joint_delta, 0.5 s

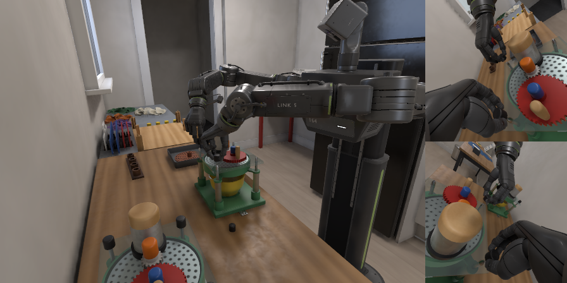R joints 111 58 -111 100 107 -48 -11, 553 -210 200, 2 1 -100, 67 74 2, 12, tips 13 27 104, 20 51 105, 5 52 105, -8 36 47, -18 35 43. L joints 100 17 -98 74 111 -52 -18, 581 -48 199, 0 -1 -100, -34 94 -1, 13, tips 12 -26 104, 20 -51 106, 6 -52 105, -8 -36 47, -18 -35 43. Torso joints 693. Base. Camera 917 503 480, -48 -81 -34, -85 52 -5

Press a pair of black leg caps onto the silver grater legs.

R480521507509504532483488t501509497i499494498m500496498r500499501l501499501 L490503497505493509500487t501493498i499504499m500503499r500501500l500500501
